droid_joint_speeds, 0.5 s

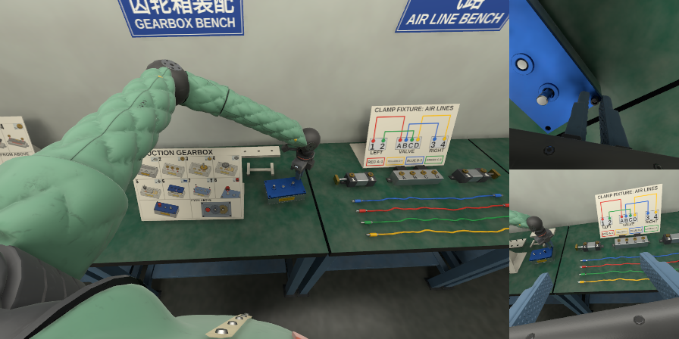R joints -13 48 69 135 -81 92 -9, 421 -583 1372, 77 40 -50, 46 -89 1, 110. L joints 88 21 -117 91 -93 62 139, 769 -8 889, 0 1 -100, 92 -40 0, 15. Torso joints 824. Base. Head 16 47. Camera 137 17 1582, 65 19 -74, 28 -96 -1

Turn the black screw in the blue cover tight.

[0.00, 0.00, 0.00, 0.00, 0.00, 0.00, 0.00, 0.00, -0.02, 0.01, 0.03, 0.00, -0.02, 0.02, 0.79, 0.87, 0.000, 0.000, 0.000, 0.000, 0.00, 0.00]
